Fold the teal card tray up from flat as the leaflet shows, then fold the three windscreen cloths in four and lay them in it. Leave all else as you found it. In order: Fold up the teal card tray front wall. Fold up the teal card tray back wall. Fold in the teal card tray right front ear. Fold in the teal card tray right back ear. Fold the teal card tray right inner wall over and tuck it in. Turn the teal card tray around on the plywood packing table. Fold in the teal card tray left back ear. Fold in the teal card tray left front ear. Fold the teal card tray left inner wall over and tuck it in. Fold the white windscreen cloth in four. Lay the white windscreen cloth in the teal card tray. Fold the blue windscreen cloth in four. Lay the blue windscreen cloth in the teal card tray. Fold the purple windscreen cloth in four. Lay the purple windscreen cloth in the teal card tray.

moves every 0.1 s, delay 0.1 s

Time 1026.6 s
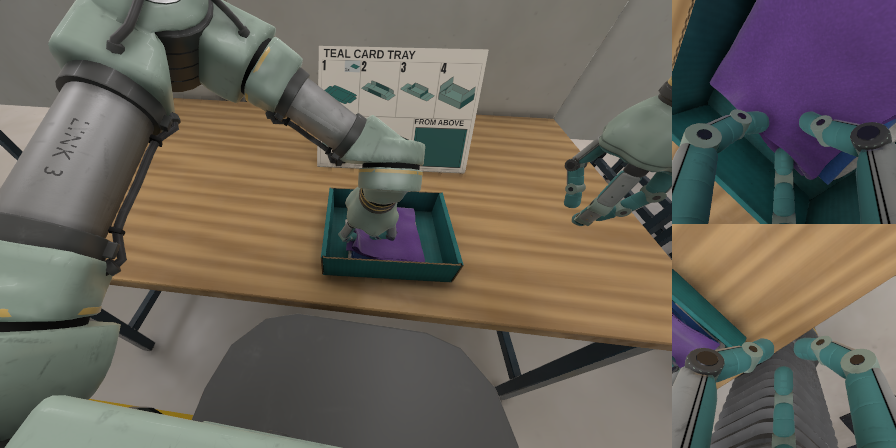C549 R590567313500600500530500404022t500481646i517509647m484509647e634519260 L516607337494594534589520460032t500524647i520488647m479488647e459515321 E509549

L498485498
L498482498
L499481497499500500500
L499480497499498499500
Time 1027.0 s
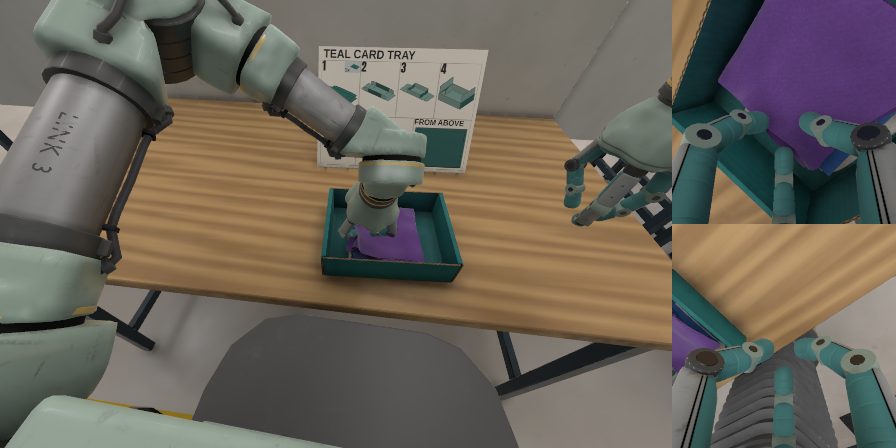C549 R590567313500600500530500404022t500481646i517509647m484509647e634519260 L516603336494594534589520460032t500524647i520488647m479488647e458511320 E509549

L497480498497493497500
L494479499495487496500
L489478500493482494500
L485477501492480494500
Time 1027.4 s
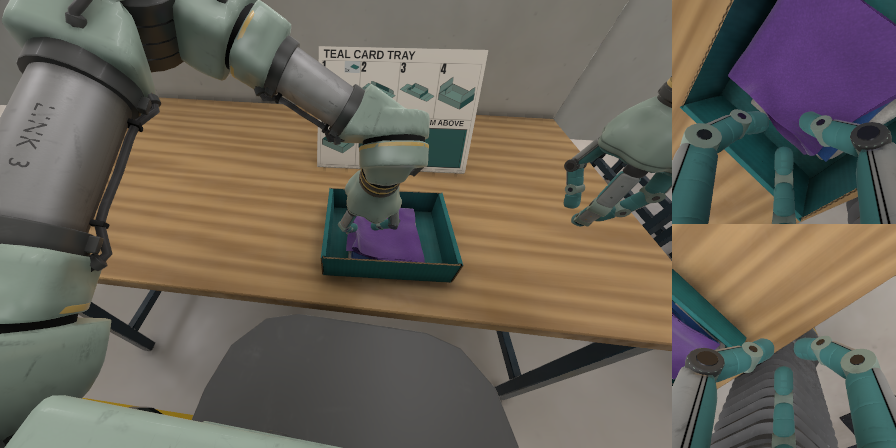C549 R590567313500600500530500404022t500481646i517509647m484509647e634519260 L515597336494595531592517466032t500524647i520488647m479488647e455509319 E509549

L480476501492479493500
L476476501491479493500
L474476501492479494500
L473476501492480494500
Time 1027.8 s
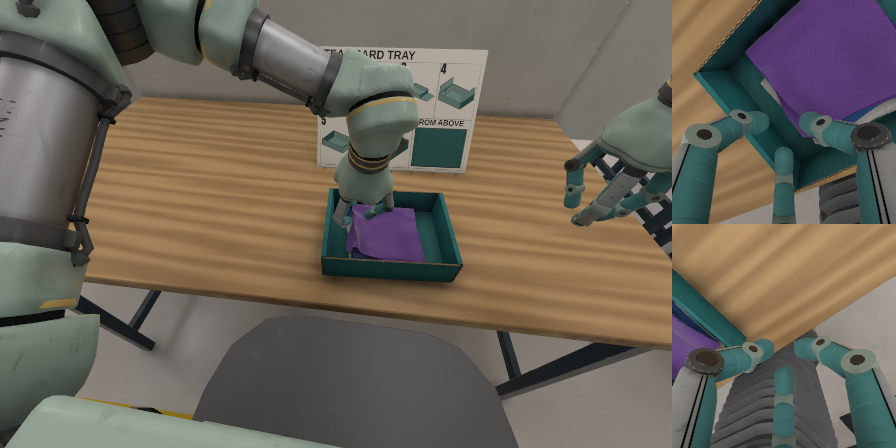C549 R590567313500600500530500404022t500481646i517509647m484509647e634519260 L510591336495598522599508485032t500524647i520488647m479488647e445508318 E509549

L477480501494484495500
L482484501495488496500
L489490500497493498500
L494494500
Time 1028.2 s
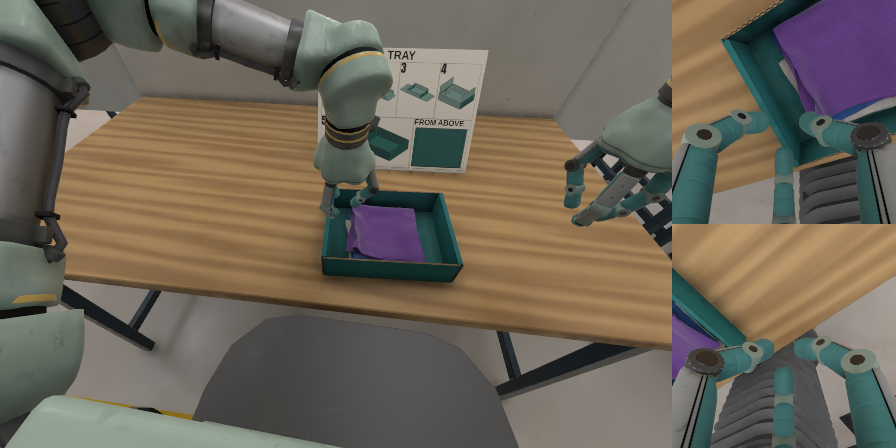C549 R590567313500600500530500404022t500481646i517509647m484509647e635519260 L503585336498599515600502502032t500524647i520488647m479488647e437507317 E509549

hold
hold
hold
R498498498t500495500i504502500m496502500 L495497498499498500500t500504500i504498500m497498500
R498498497t500487500i511506500m489507500 L492494498499496499500t500512500i511494500m490494500
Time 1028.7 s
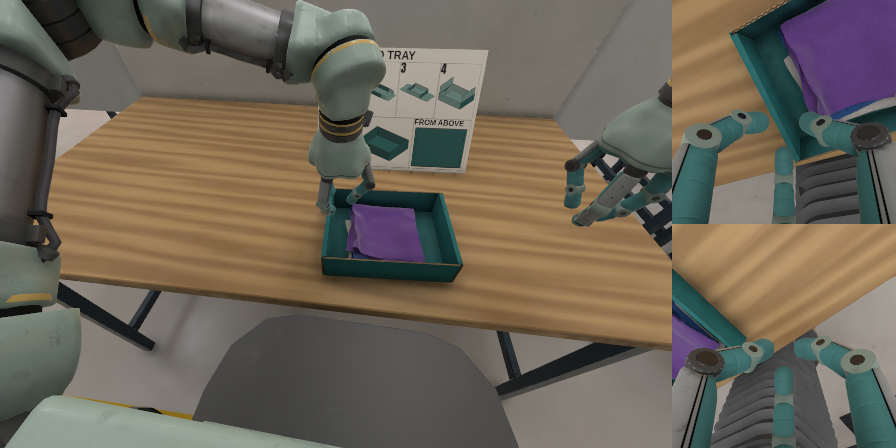C549 R590567313500600500530500404022t500481646i517509647m484509647e635519260 L502584336497599514600502504032t500524647i521488647m479488647e437507316 E509549

R498497496t500480500i518510500m482511500 L485489496498491499500t500520500i518490500m483490500
R498497494t500475500i522513500m478513500 L479484494497488498500t500525500i522487500m478487500
R498497493t500474500i524514500m476514500 L473481493495484498500t500526500i524486500m476486500
R498497492t500473500i525514500m475514500 L469479492494483498500t500525499i524486499m475486499
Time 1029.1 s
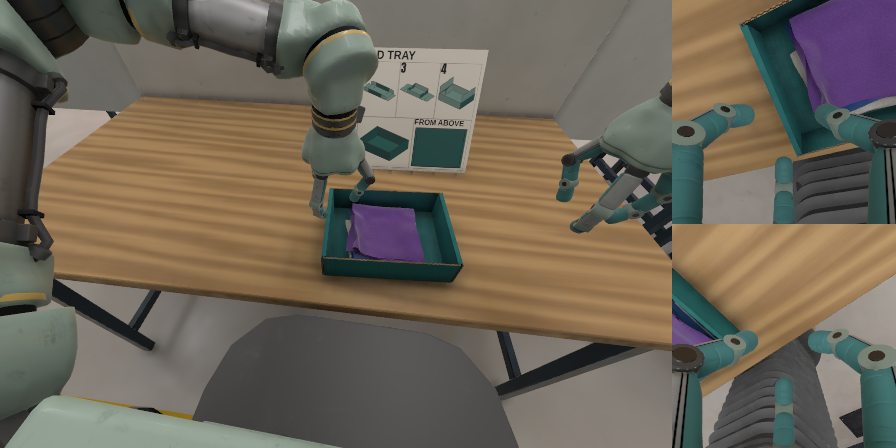C549 R590567312500600500530500404067t500457647i535520647m465520647e635519259 L498581335498599511599501512077t500547647i540477647m460477647e431505315 E509549

R498497492t500473500i525515500m475514500 L468479492494481498500t500527499i525486499m475486499
R498497492t500473500i522513500m477513500 L467480491494481498500t500520500i520488499m480488499
R498497492i517510499m483510499 L467482491494481498500
R498497492t500492500i509505499 L466483490495481498500t500505501
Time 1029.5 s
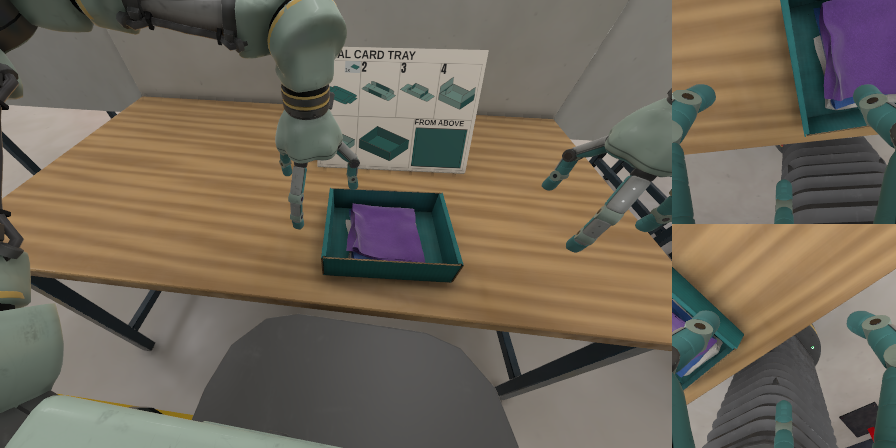C549 R590566310500600500529500404136t500423647i565538647m435538647e636519258 L489575333499600505595500531141t500578647i568461647m432460647e422504311 E509549

R497496492t500498499 L466484490496483498500t500505500
R497496492 L465485490497484499500t500503499
R497496492 L465486489498486499500t500501499
R498497492 L465487489499486500500t500499500
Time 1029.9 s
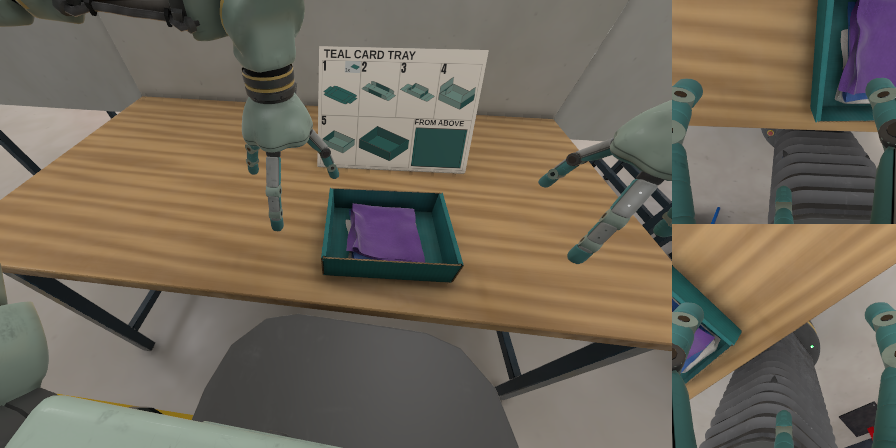C549 R589565308500600500530500404142t500418646i571541647m429541646e636519257 L479571330500600500588500548142t500583647i571459646m429459647e412503306 E509549

R498497492 L466487488500487500500
R498497492 L465488488500487500500
R498497492 L465489488500487500500e472498478
R498497492 L464490488500487500500
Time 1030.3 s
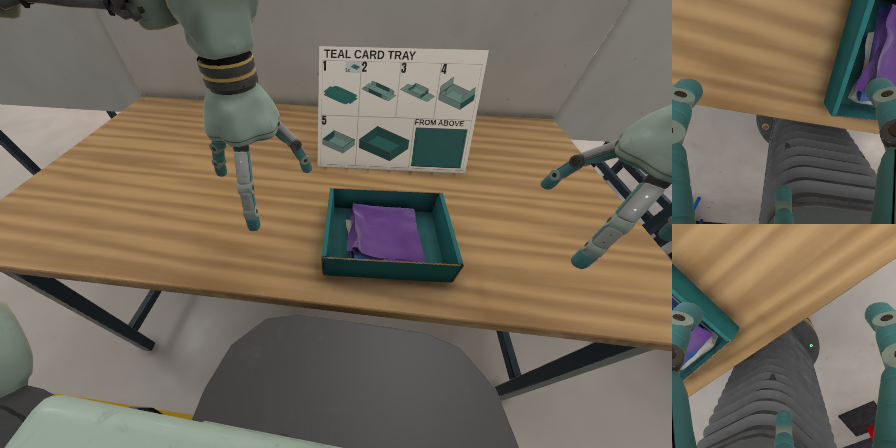C549 R589565306500600500530500404142t500418646i571541647m429541646e637519256 L469567327501600500580500559142t500582647i571459646m429459647e402503299 E509549

R499497493 L465491487500487501500
R499497493 L467492488500488501500
R499497494 L472494489500490501500
L479495492500492500500
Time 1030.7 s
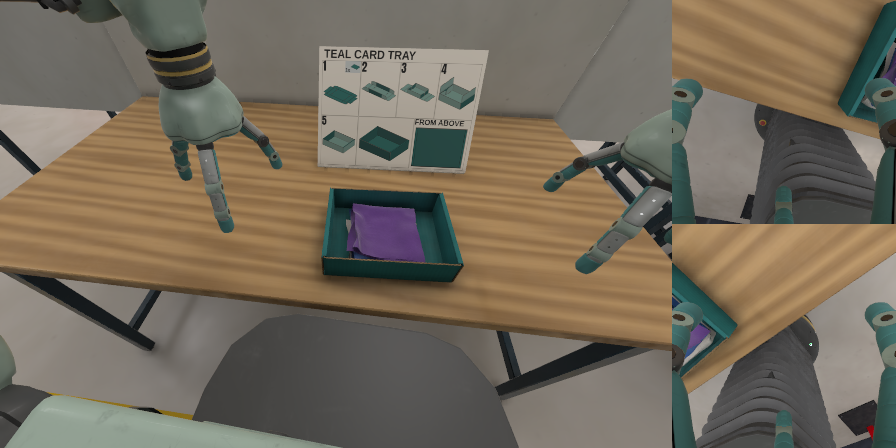C549 R589564304500600500530500404142t500418646i571541647m429541646e637519255 L459565323500600500572500570142t500582647i571459646m429459647e394504292 E509549

R499498497
hold
hold
L499499499
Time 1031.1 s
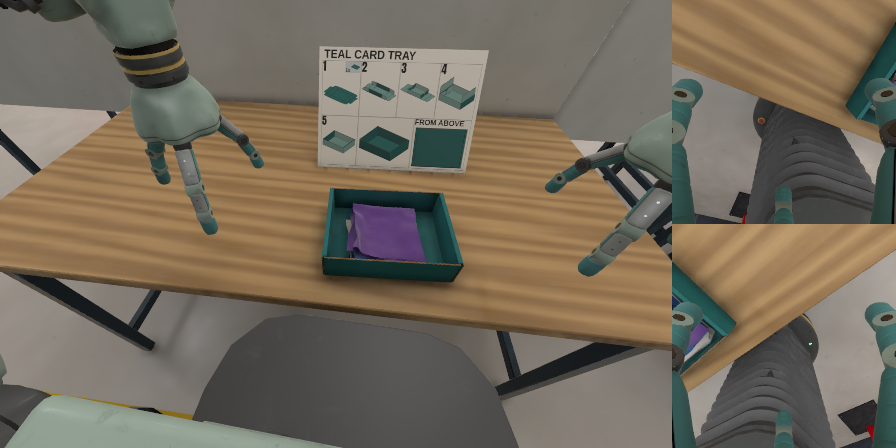C549 R589564303500600500530500404142t500418646i571541647m429541646e637519255 L455564322500600500568500573142t500582647i571459646m429459647e392504290 E509549

hold
hold
hold
hold
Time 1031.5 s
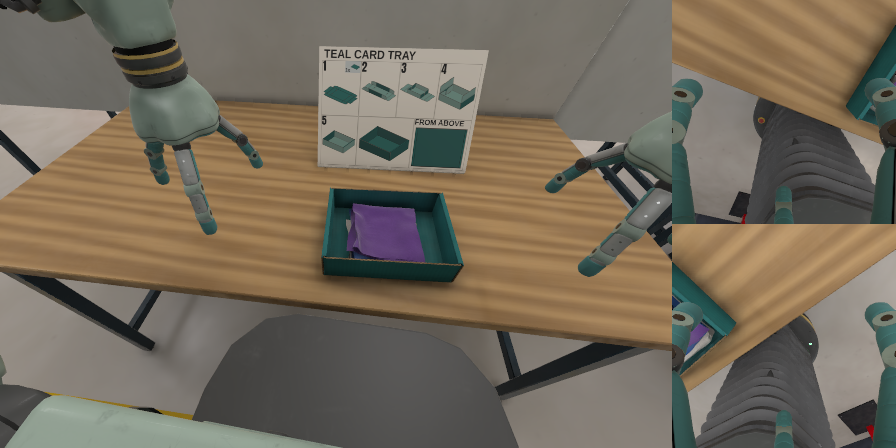C549 R589564303500600500530500404142t500418646i571541647m429541646e637519254 L455564322500600500568500573142t500582647i571459646m429459647e392504290 E509549

hold
hold
hold
hold
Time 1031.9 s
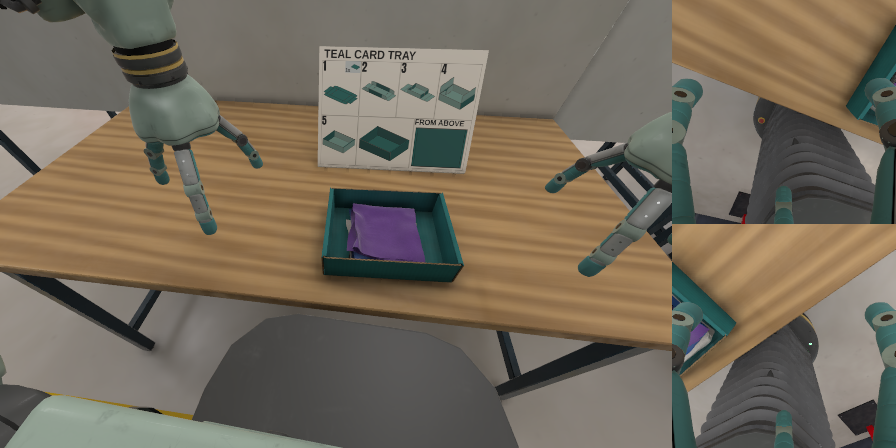C549 R589564303500600500530500404142t500418646i571541647m429541646e637519254 L455564322500600500568500573142t500582647i571459646m429459647e392504290 E509549

done
